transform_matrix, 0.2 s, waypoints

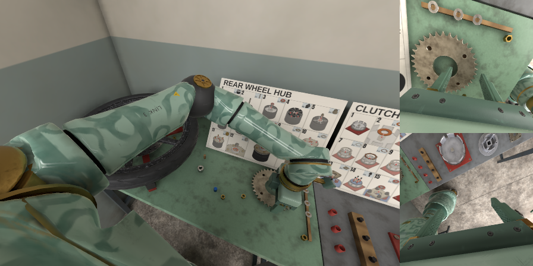R 313 -477 341, 1 1 -100, 1 -100 -1, 110. L 447 -42 40, 0 0 -100, -97 -23 0, 64. Base. Head 35 45. Camera 151 46 531, 58 41 -71, 57 -82 0
right matrix: 1.000 0.007 0.009 0.313 0.007 -1.000 0.005 -0.477 0.009 -0.005 -1.000 0.341; gripper: 0.110
left matrix: 0.227 -0.974 0.000 0.447 -0.974 -0.227 -0.001 -0.042 0.001 0.000 -1.000 0.040; gripper: 0.064
base: 0.000 0.000 0.000
head: 0.610 0.785

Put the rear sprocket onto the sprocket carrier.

right matrix: 1.000 0.007 0.009 0.313 0.007 -1.000 0.006 -0.477 0.009 -0.006 -1.000 0.341
left matrix: 0.227 -0.974 0.002 0.448 -0.974 -0.227 -0.002 -0.042 0.003 -0.001 -1.000 0.028
head: 0.607 0.786
